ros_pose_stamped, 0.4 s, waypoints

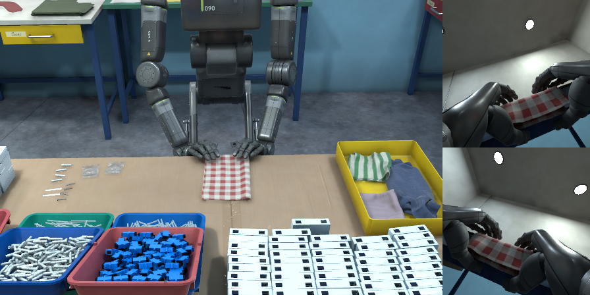R 515 -36 -19, 87 46 -16, 17 0 98, 69, tips 15 6 125, 21 90 126, 4 90 125, -12 90 121, -27 91 108. L 517 33 -15, 87 -46 -16, -18 -1 -98, 69, tips 15 -6 125, 21 -89 125, 4 -91 125, -13 -90 121, -28 -92 108. Base. Camera 1724 -42 808, -85 2 -53, 3 100 -1
right_pose: {position: {x: 0.5153, y: -0.0361, z: -0.0191}, orientation: {x: 0.418, y: 0.635, z: 0.570, w: 0.312}}
right_gripper: {position: 0.0689}
right_thumb: {thumb_x: 0.0152, thumb_y: 0.0059, thumb_z: 0.1246}
right_index: {index_x: 0.0207, index_y: 0.0900, index_z: 0.1257}
right_middle: {middle_x: 0.0041, middle_y: 0.0898, middle_z: 0.1254}
right_ring: {ring_x: -0.0125, ring_y: 0.0900, ring_z: 0.1215}
right_little: {little_x: -0.0273, little_y: 0.0915, little_z: 0.1084}
left_pose: {position: {x: 0.5167, y: 0.0329, z: -0.0150}, orientation: {x: -0.423, y: 0.633, z: -0.570, w: 0.310}}
left_gripper: {position: 0.0693}
left_thumb: {thumb_x: 0.0153, thumb_y: -0.0059, thumb_z: 0.1245}
left_index: {index_x: 0.0210, index_y: -0.0892, index_z: 0.1254}
left_middle: {middle_x: 0.0039, middle_y: -0.0911, middle_z: 0.1253}
left_ring: {ring_x: -0.0126, ring_y: -0.0899, ring_z: 0.1214}
left_little: {little_x: -0.0275, little_y: -0.0916, little_z: 0.1084}
base: {forward: 0.0000, left: 0.0000, turn_left: 0.000}

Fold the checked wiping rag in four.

right_pose: {position: {x: 0.4950, y: -0.0398, z: -0.0139}, orientation: {x: 0.418, y: 0.635, z: 0.572, w: 0.308}}
right_gripper: {position: 0.0583}
right_thumb: {thumb_x: 0.0152, thumb_y: 0.0111, thumb_z: 0.1245}
right_index: {index_x: 0.0209, index_y: 0.0853, index_z: 0.1257}
right_middle: {middle_x: 0.0041, middle_y: 0.0829, middle_z: 0.1254}
right_ring: {ring_x: -0.0124, ring_y: 0.0830, ring_z: 0.1214}
right_little: {little_x: -0.0274, little_y: 0.0865, little_z: 0.1091}
left_pose: {position: {x: 0.4961, y: 0.0363, z: -0.0086}, orientation: {x: -0.421, y: 0.632, z: -0.571, w: 0.313}}
left_gripper: {position: 0.0575}
left_thumb: {thumb_x: 0.0153, thumb_y: -0.0100, thumb_z: 0.1248}
left_index: {index_x: 0.0210, index_y: -0.0829, index_z: 0.1255}
left_middle: {middle_x: 0.0039, middle_y: -0.0843, middle_z: 0.1253}
left_ring: {ring_x: -0.0126, ring_y: -0.0829, ring_z: 0.1214}
left_little: {little_x: -0.0274, little_y: -0.0853, little_z: 0.1092}
base: {forward: 0.0003, left: -0.0002, turn_left: 0.000}
